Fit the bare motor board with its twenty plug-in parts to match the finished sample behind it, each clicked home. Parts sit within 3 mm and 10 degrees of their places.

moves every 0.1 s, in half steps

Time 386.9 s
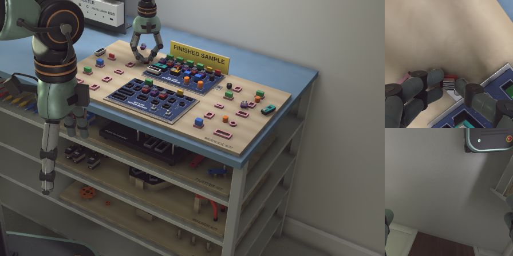C534 R451627420500600500513500599126t500425646i512574647m488574647e386544381 L470689641500600500597500523012t500515646i512486647m488486647e402591639

Lt500494497i500505498m500505498
L497494500500498500500t500495498
L499490501t500495499i500504499m500505499
L499482501500500500500t500494499i500505499
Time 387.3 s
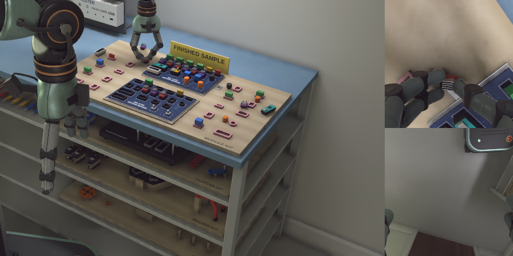C534 R451627420500600500513500599126t500425646i512574647m488574647e386544381 L470689641500600500597500525008t500513644i512487646m488487646e401590639

L499478501500502500500t500494498i500506498m500506498
L498484511t500493497i500507497m500507497
L497494519t500492497i500508497m500508497
L497508516t500491497i500509497m500509497
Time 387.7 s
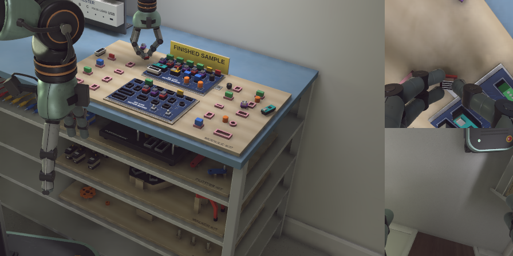C534 R451627420500600500513500599126t500425646i512574647m488574647e386544381 L470686643500600500597500524007t500512645i512488646m488488646e402587642

L497518506t500490496m500509496
L499518499i500510496m500510496
L499512499t500489495i500511495m500511495
Lt500488495i500512495m500512495
